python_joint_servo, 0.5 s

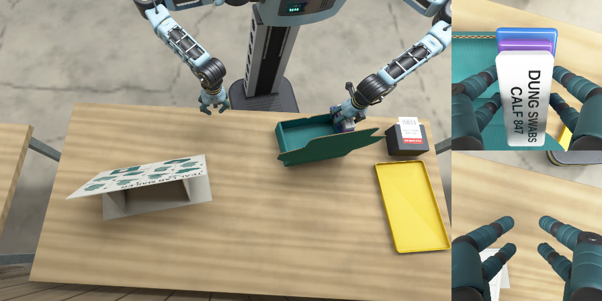R joints 107 98 -120 132 80 -82 -54, 327 -361 930, 0 0 -100, 0 100 0, 27, tips 19 -21 131, 19 21 131, -19 21 131, -19 -21 131. L joints 95 34 -112 102 90 -70 -23, 452 117 904, 0 1 -100, 0 100 1, 52, tips 19 34 131, 19 -35 131, -19 -35 131, -19 34 131. Torso joints 728. Base. Camera 815 -408 1857, -32 6 -95, 18 98 0
right.servo_j([1.867, 1.703, -2.090, 2.296, 1.388, -1.428, -0.950])
right.gripper.move(0.027)
right.move_thumb(0.019, -0.021, 0.131)
right.move_index(0.019, 0.021, 0.131)
right.move_middle(-0.019, 0.021, 0.131)
right.move_ring(-0.019, -0.021, 0.131)
left.servo_j([1.664, 0.598, -1.961, 1.782, 1.573, -1.229, -0.400])
left.gripper.move(0.052)
left.move_thumb(0.019, 0.034, 0.131)
left.move_index(0.019, -0.035, 0.131)
left.move_middle(-0.019, -0.035, 0.131)
left.move_ring(-0.019, 0.034, 0.131)
torso.move(0.728)
base.move(0.000, 0.000, 0.000)

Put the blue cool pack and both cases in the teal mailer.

right.servo_j([1.867, 1.704, -2.089, 2.298, 1.388, -1.428, -0.950])
right.move_thumb(0.019, -0.022, 0.131)
right.move_index(0.019, 0.022, 0.131)
right.move_middle(-0.019, 0.022, 0.131)
right.move_ring(-0.019, -0.022, 0.131)
left.servo_j([1.583, 0.342, -1.902, 1.497, 1.604, -1.242, -0.422])
left.gripper.move(0.038)
left.move_thumb(0.019, 0.022, 0.129)
left.move_index(0.019, -0.015, 0.127)
left.move_middle(-0.019, -0.015, 0.127)
left.move_ring(-0.019, 0.015, 0.127)
